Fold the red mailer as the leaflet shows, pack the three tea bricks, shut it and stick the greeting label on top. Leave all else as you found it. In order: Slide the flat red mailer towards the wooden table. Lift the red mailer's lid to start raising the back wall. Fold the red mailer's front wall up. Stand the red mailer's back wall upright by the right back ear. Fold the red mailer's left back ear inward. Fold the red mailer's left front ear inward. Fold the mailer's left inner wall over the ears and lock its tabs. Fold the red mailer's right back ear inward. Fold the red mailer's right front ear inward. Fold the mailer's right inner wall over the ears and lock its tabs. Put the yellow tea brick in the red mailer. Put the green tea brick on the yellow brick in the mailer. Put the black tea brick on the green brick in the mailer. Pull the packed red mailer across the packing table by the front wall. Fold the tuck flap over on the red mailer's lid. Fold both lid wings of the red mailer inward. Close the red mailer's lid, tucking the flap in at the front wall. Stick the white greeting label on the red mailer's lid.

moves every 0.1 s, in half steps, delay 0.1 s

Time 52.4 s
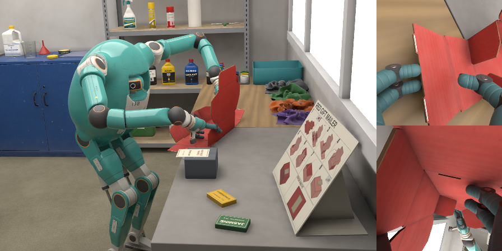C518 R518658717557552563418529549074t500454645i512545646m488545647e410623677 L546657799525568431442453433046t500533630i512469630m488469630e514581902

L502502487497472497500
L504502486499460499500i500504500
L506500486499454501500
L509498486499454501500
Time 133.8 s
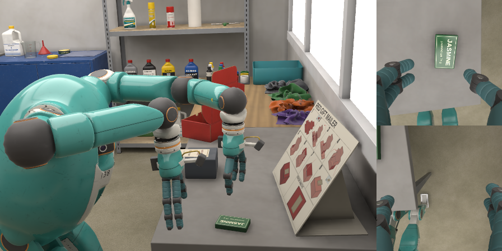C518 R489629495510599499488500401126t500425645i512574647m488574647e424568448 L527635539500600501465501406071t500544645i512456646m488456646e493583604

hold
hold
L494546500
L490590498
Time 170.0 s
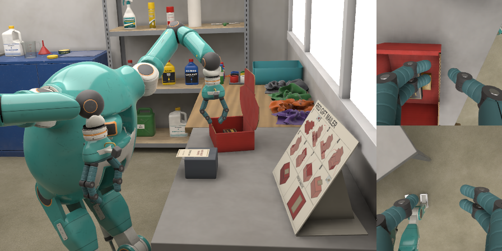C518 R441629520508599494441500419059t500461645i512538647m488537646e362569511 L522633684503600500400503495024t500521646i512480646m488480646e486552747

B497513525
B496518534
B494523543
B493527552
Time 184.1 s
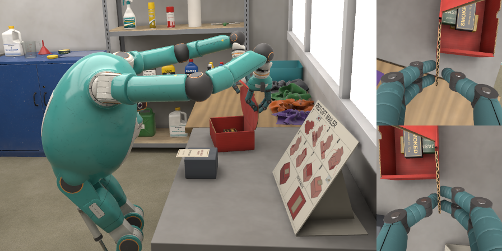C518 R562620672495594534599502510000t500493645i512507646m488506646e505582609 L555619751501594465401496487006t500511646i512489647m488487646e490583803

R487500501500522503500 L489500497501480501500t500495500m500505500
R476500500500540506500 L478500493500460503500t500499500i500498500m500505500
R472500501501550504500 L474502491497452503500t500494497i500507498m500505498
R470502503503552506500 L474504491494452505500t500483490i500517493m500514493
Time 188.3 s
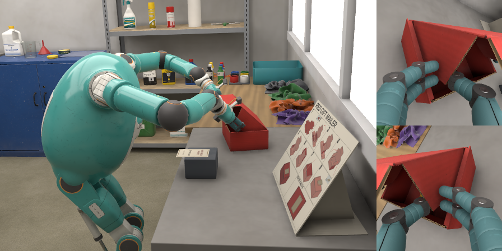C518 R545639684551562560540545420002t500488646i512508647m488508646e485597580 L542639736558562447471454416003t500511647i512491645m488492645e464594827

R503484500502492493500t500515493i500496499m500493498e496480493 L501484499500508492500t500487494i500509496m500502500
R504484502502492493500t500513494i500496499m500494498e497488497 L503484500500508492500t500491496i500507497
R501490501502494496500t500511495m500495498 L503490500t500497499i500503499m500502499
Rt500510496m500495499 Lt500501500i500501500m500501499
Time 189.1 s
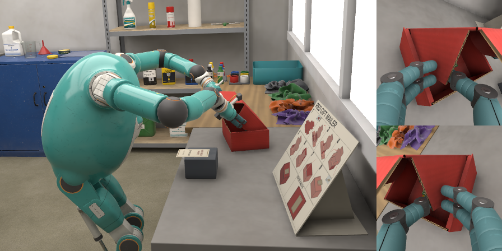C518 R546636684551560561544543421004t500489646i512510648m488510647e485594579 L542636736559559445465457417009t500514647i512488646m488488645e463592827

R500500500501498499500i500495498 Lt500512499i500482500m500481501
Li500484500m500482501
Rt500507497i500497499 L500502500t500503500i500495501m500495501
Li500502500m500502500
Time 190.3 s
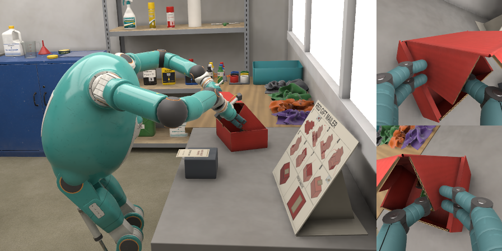C518 R546636684551560562545543422003t500489646i512508647m488510647e484594579 L542636736559559445465457417034t500526646i512475646m488475647e463593827

R501502501
hold
hold
L469498495
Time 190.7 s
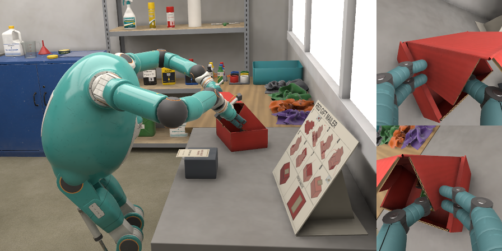C518 R546636684551559562545543422003t500489646i512508647m488510647e484594579 L543635736559559445465457417034t500526646i512475646m488475647e463592827

L438496491
L428490500
L435486520t500504499i500496500m500496500
L445480552t500512499i500488500m500488500
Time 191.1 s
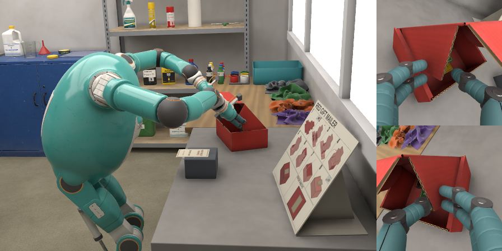C518 R546636684551559562545543422003t500489646i512508647m488510647e484594579 L532634736559559445466457417034t500526646i512475646m488475647e458591830

L458472576498498504500t500517500i500483500m500482500
L474448561493486522500t500514500
L487428530486474542500i500491500m500491500
L494422511485466549500
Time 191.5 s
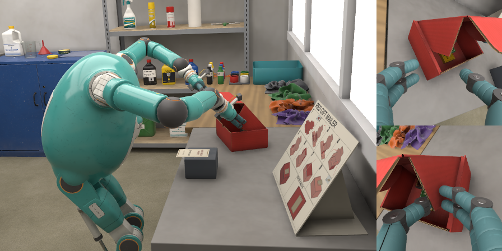C518 R546636684551559562545543422003t500489646i512508647m488510647e484594579 L523627749558562447473453416063t500541646i512461646m488460647e441576835

L497426503485464549500
L502440490485462549500e545490484
L510452475487460549500e574502477
L521468454490458546500e601514463
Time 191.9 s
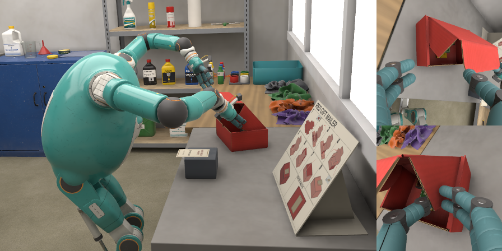C518 R546636684551559562545543422003t500489646i512508647m488510647e485594579 L521612749546575453515440421070t500544645i512457646m488457647e445571833

L530484441492454545500e613512450
L535496431493452544500
L538496426496452541500
L538500423499452541500
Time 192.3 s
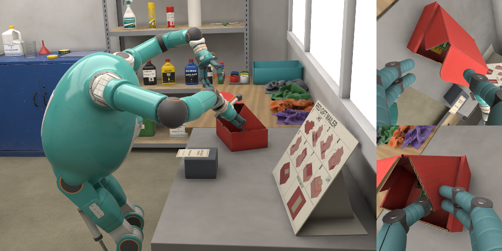C518 R546636684551560562545543422003t500489646i512508647m488510647e485594579 L527607738533586461559449438070t500544645i512457646m488457647e469573822

L538500423501450540500
L538500423501448537500
L537500424504448534500
L538500423507446534500
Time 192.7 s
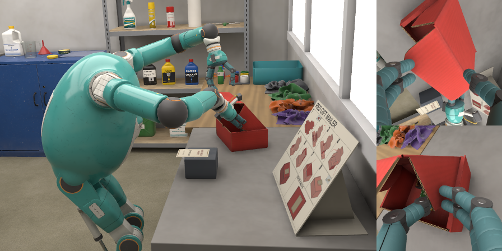C518 R546636684551560562545543422003t500489646i512508647m488510647e485594579 L535607721519594471590472467070t500544645i512457646m488457647e489571801

L538500423508446533500
L538500423511446530500
L535500428513448526500
L522500456508468515500
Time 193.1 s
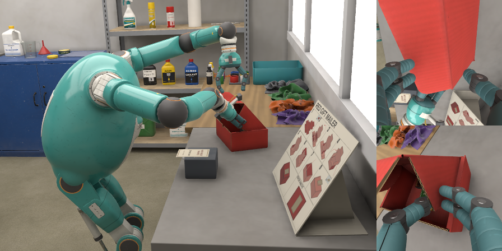C518 R546636684551560562545543422003t500489646i512508647m488510647e485594579 L543607704504598482600497505070t500544645i512457646m488457647e500567774

L509502486
L503500503499498499500
hold
hold
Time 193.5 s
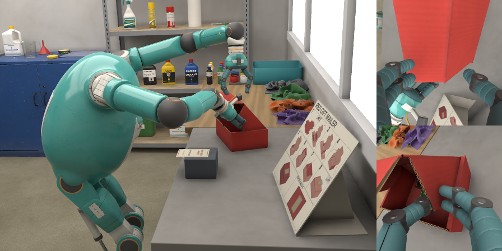C518 R546636684551560562545543422003t500489646i512508647m488510647e485594579 L546607699499599486598503520070t500544645i512457646m488457647e501566764

L503528500498502510500
L504554499496502520500
L501560499496502517500
Rt500505498i500499499m500497499 L496550498498502510500
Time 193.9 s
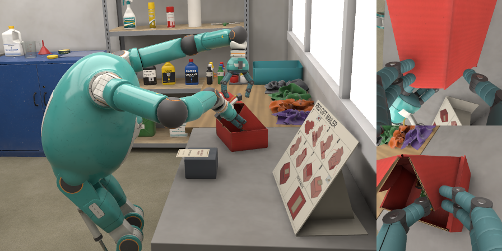C518 R546636684551559562545543422003t500489646i512508647m488510647e484594579 L546613699492598484598511519070t500544645i512457646m488457647e502570763

R500500500t500502500i500499500m500499500 L496530498
Rt500499500i500501500m500501500
Rt500498500i500503500m500502500 L500510500500500500500
Rt500496499i500504500m500503500 Li500501501
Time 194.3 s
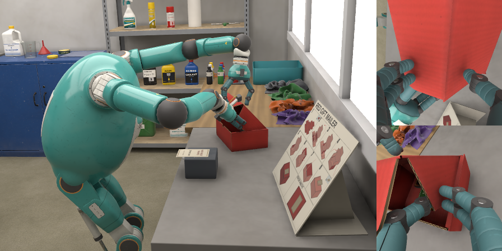C518 R546637684552559562546542422004t500489647i512508647m488511647e484595579 L545618699487598483597516518070t500544645i512457646m488457647e503574762

Rt500495499i500505500m500505500
Rt500487499i500512500m500512500 Li500501502
Rt500482499i500514500m500513500 Li500502502
Rt500482498i500511499m500510499
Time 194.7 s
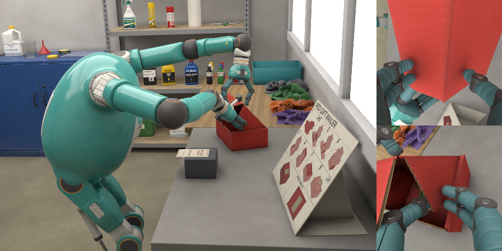C518 R546637684552559562546543422013t500485646i512514647m488516647e484595579 L545618699486598483597517518071t500544645i512455646m488457647e503574762

Rt500486498m500505499 Li500506501
Rt500490499 Li500508501
Li500510501m500502500
Rt500495500 Li500511501
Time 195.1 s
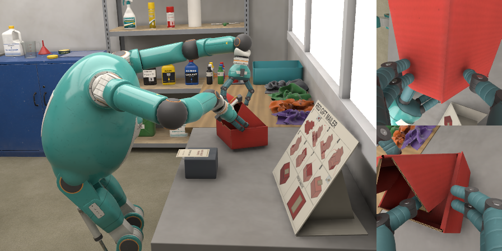C518 R546637684552559562546542422038t500470644i512525646m488525646e484595579 L545618699485597483597518518074t500544645i512451647m488455646e503574762

Rt500497500 Li500512500m500503500
Rt500498501 Li500514500
Rt500499501 Li500515500m500504500
Rt500500501 Li500516500
Li500516500
Rt500499500 Li500517499
Rt500499500
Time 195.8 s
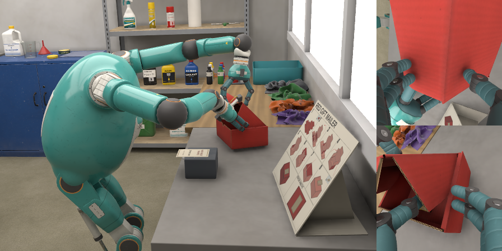C518 R546637684552559562546543422036t500472645i512525646m488525646e484595579 L545618699485597483597518518072t500544645i512453647m488457646e503574762

R492494500t500499500 Li500518499
R465492497t500498501
R438490488 Li500518499m500501501
R432486475 Li500518500
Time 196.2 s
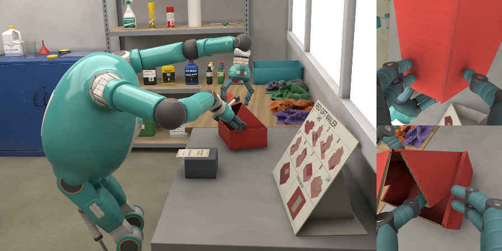C518 R542636683552559562546543422033t500475646i512525646m488525646e483595578 L545618699485597483597518518070t500544645i512456646m488458646e503574762

R445488453t500495500i500504500m500504500 Lm500499500
R469484429t500489499i500513500m500512500 Li500505500
R493480415500502506500t500485499i500518500m500517500 Li500502500
R530490444503512527500 Li500499500m500499500
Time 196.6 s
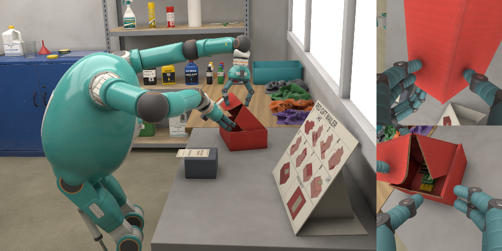C518 R532632671552559562545543422048t500466646i512531646m488532646e471587569 L545619699487598483597516518064t500544645i512468646m488458647e503574762

R560506486507522550500t500493500e543494524 Li500497500
R572512508508530560500 Li500495500
R570512512505534560500 Li500494500
R567512512502536560500 Li500493500
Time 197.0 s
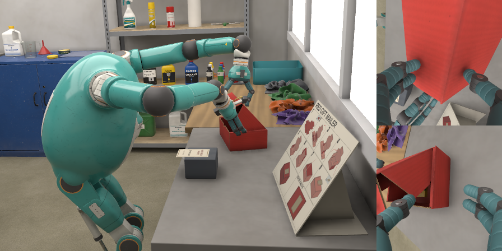C518 R544633667538573557512557419069t500456645i512543646m488542646e475583572 L546619699487598483597516518066t500544645i512465646m488457647e503574762

R569512511500536557500 Li500494500
R570514510496538555500 Li500494500
R570514510493542555500
R569512511489544550500 Li500497501
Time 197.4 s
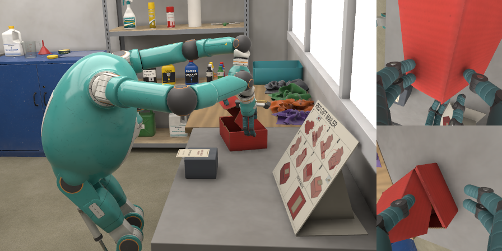C518 R559636670518586548466551421069t500456645i512543646m488543646e492587587 L545619699487598484597516518070t500544645i512458646m488457647e503574762

R565512509488542546500
R542508505490526528500
R516504499497510508500
Li500501500
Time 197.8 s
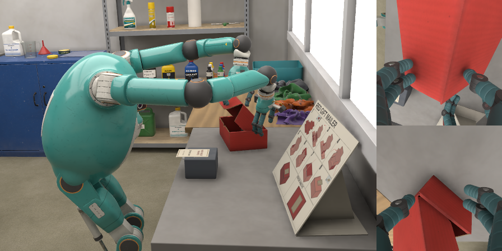C518 R569638672503592539436532430069t500456645i512543646m488543646e505587606 L546619699487598483597516518071t500544645i512455647m488457647e503574762

hold
Li500502500
hold
R504510513500504500500 Li500503499
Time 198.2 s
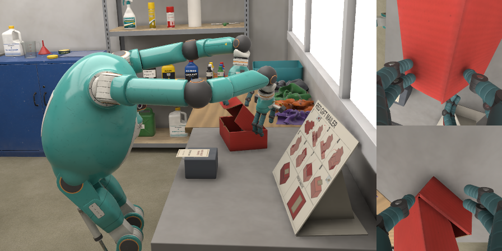C518 R569638671504592539436532430069t500456645i512543646m488543646e504587606 L545619699487598483597516518071t500544645i512455647m488457647e503574762

R509530543500512500500
R509548561500514503500 L501510501500502494500
R504554555500508508500 L503530503502506482500i500503500
R495548537499504511500 L507544505504510475500
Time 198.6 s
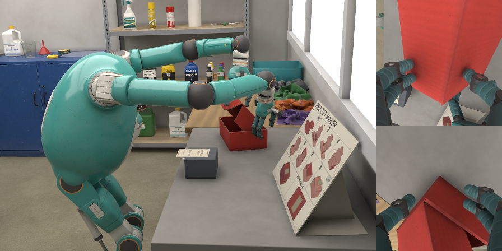C518 R570645680505592539431531435069t500456645i512543646m488543646e507590612 L546621699490598484598512517070t500544645i512456646m488457647e503574763

R485536522498500510500 L514548506504508475500
R484522509 L521544505503504479500
R490510504500500503500 L525540504502502487500i500504500
R496506501 L521538503502500493500
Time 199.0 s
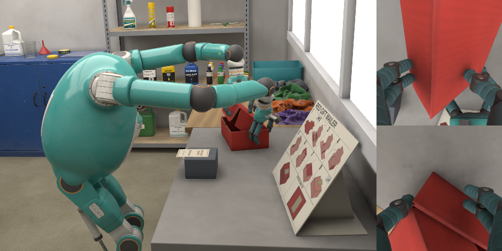C518 R568652684500593538428526435072t500454645i512543646m488543646e508593617 L549630700506599487599495512072t500544645i512455646m488456647e502577768

Rt500503500 L507536502500500494500i500505500
Rt500504500 L496536501499500499500
L489534499500500508500m500502500
Rt500505500 L489532499499500514500i500506501m500503500
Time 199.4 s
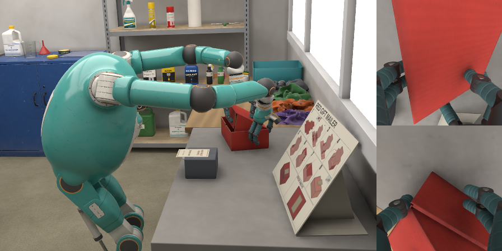C518 R568652684499593538428526436072t500453645i512543646m488543646e508594617 L550637700509599487599493512072t500545645i512455646m488455647e503581769

L494522500t500499501
Rt500506500 L499516501t500496501i500504500m500503500
L501514501t500494501
hold
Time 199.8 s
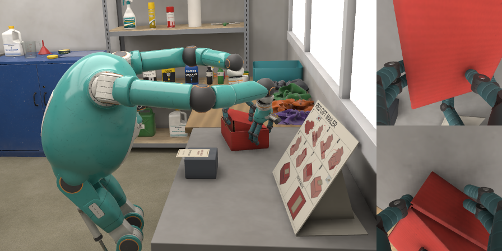C518 R568652684499593538428526436072t500454645i512543646m488543646e508594617 L548638700506599486599495512075t500546645i512454647m488454647e503582769

Rt500507500
L497512503500500506500t500496501i500504500m500503500
Rt500508500 L486510505500500503500t500503501i500498500m500498500
L477508504501500499500t500510501i500492500m500492500
L474506507501500499500t500511500i500489500m500489500e496490520
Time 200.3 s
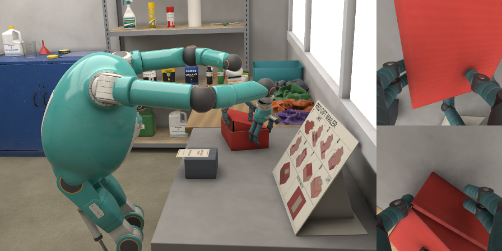C518 R568652685499592538428526436070t500455645i512543646m488543646e508594617 L547639700508599486599494511078t500548646i512453647m488453647e503582770

Re500492497 L477504507500500500500t500511500e496492517
L486510505500500506500t500507499
Rt500502500 L491514502500500508500t500504499
R500500500t500501500 L493520501499498511500
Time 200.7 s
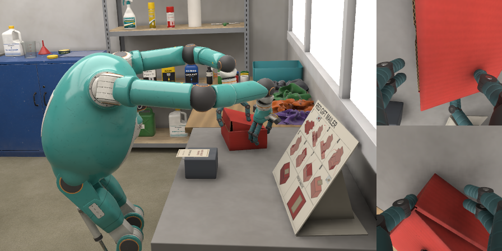C518 R567652685499593538428526435066t500459646i512543646m488543646e508593617 L543640701510599487599491511101t500561645i512443647m488443647e502581774

L496524501499498511500
Rt500500499 L497522503499500511500t500499500
Rt500499499 L499520501501500510500t500498501
L499520501501500507500t500497501
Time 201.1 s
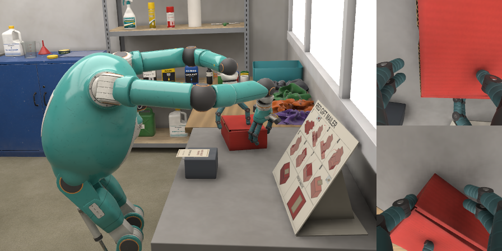C518 R567652685499593538428526435067t500459646i512543646m488543646e508593617 L542643701505599486599497510104t500563644i512442647m488442647e502583773

Rt500499500 L499520501t500496501
Lt500495502
Rt500499500 Lt500494502
Rt500499500 Lt500493502
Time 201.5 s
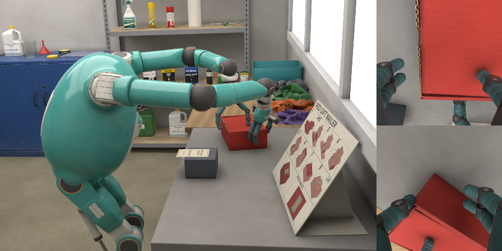C518 R567652684499593538428526435068t500457645i512543646m488543646e508593617 L542644701505599486599496510104t500563644i512442647m488442647e502584773

Rt500499500 Lt500493502
R506490495t500499501 L499506501t500492502
R514468482 L496484501t500492502
R510450467 L494460503t500488501i500506499m500506499
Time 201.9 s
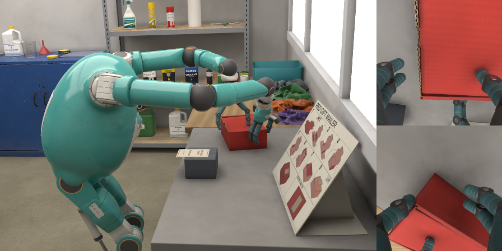C518 R568651684499593538428525435070t500456645i512543646m488543646e508593617 L542643701505599487599497510102t500561645i512442647m488442647e502584773

R488442454 L494442500t500489500i500511500m500511500
R469444447 L494452500i500511500m500511500
R458448444 L499476499t500495499i500512500m500512500
R444460446496492496500t500507499i500492500m500492500 Lt500496500i500512500m500512500
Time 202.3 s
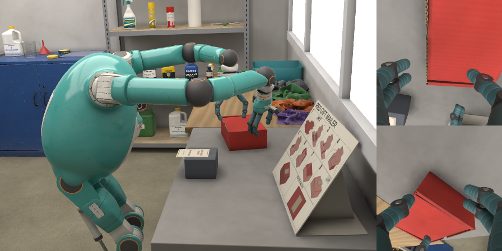C518 R565638673499593538428526435070t500456646i512543646m488543646e506587608 L541634701502599486599499510079t500549646i512452647m488452647e502579773

R418478447487474488500t500512499i500488500m500488500 Lt500496500i500512500m500512500
R400488448483462483500i500488500m500488500 Lt500494500i500512500m500512500
R392490449480458483500t500512500i500488500m500488500 Lt500492500i500512500m500512500
R392490449478456485500i500493500m500493500 Lt500491500i500512500m500512500
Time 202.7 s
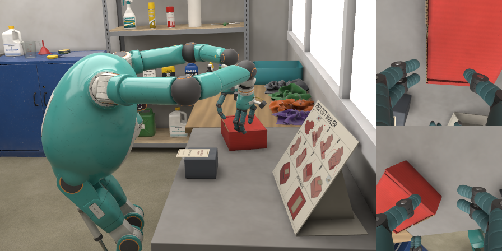C518 R546633661502596529446525420049t500466645i512532646m488532646e495581591 L541633701501599486599500510061t500543646i512466647m488466647e502579773

R394492450478456485500t500503500i500498500m500498500 Lt500488500i500507500m500510500
R394492450478456487500t500501500i500498500m500498500e439464453 Lt500488500i500506500m500505500
R391490450477456489500t500501500i500499500m500499500 Lt500488500i500504500m500504500
R391490450475454490500t500503500i500497500m500498500 Lt500498499i500504499m500503499
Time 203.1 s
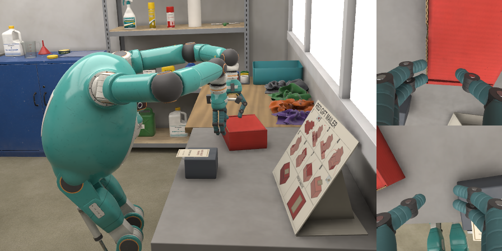C518 R523631649507599514478515404039t500471645i512527646m488527646e482574578 L541633701502599486599500510038t500530646i512475647m488476647e502578773

R394496450476456494500t500502500i500499500m500499500 Lt500498499i500505499m500504499
R414492458480464496500t500503500i500498500m500498500 Lt500499500i500501500m500501500
R456496481489482499500i500498500 Lt500495500i500502500m500502500
Lm500501500
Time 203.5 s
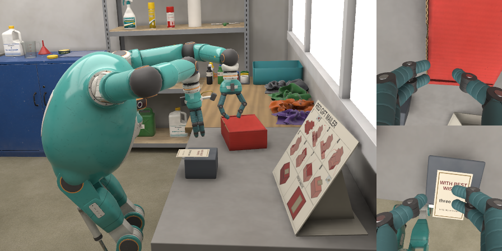C518 R503629639511599501506501400034t500474645i512525646m488525646e467568570 L541633701501599486599500510031t500527645i512479646m488479646e502578773

Rt500503500i500498500m500498500 Lt500498500i500499500m500499500
Rt500501500i500499500m500499500 Lt500499500
R500500500t500503500i500498500m500498500
Rt500499500i500499500m500499500
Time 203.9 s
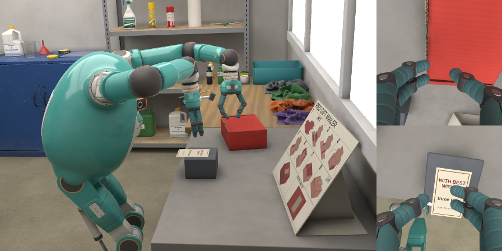C518 R503629640510599501507500400030t500477645i512524646m488524646e467568570 L541633701501599486599500510028t500524645i512479646m488479646e502578773

B499502498
B498506494
B497511490
B496516487
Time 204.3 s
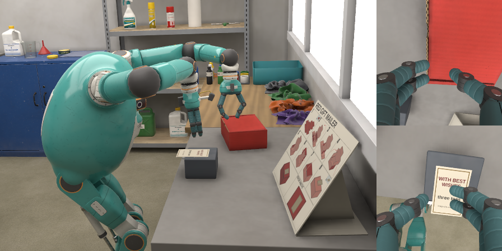C518 R501629640510599501506500400029t500476645i512523646m488523646e466568570 L540633700501599486600500509028t500523645i512478646m488478646e502578773

B495520483
B494524479
B493528476
B492531473
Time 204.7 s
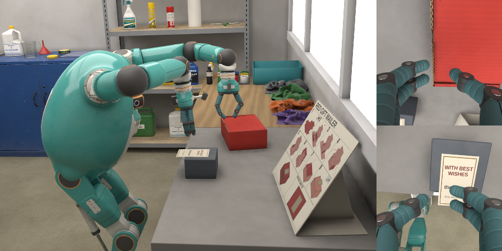C518 R495629644510599500500500400030t500476645i512523646m488523646e457568576 L537633702500599486600500504028t500523645i512478646m488478646e503578776

B492533471
B491535469
B491536468
B491537468
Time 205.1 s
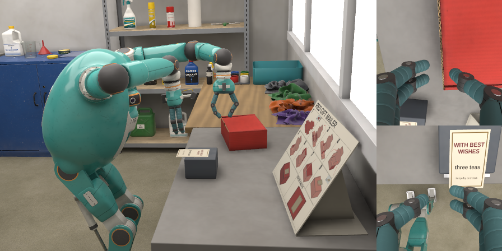C518 R486629651510599499491500400030t500476645i512523646m488523646e441568586 L533633705499599486600500495028t500523645i512478646m488478646e505578782

B491537468
B491537468
B491536469
B491534471
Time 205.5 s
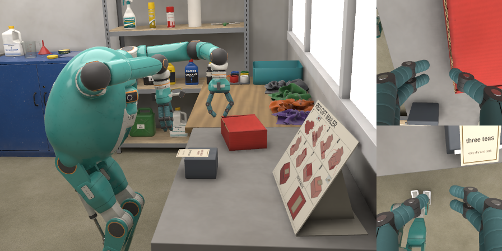C518 R476629660510599498481500402030t500476645i512523646m488523646e425568600 L528633709498599486599500485028t500523645i512478646m488478646e508578788

B492531473
B493528475
B494525478
B495521482
